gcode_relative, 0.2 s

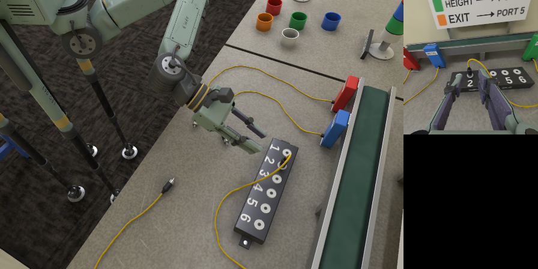R 727 -323 107, 82 -32 -47, -42 -90 -10, 32. Camera 633 -666 634, -5 55 -83, 100 6 -1

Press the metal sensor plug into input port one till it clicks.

G91 G1 X-12.1 Y10.8 Z6.0 A3.6 B4.4 C-5.2 S32.0
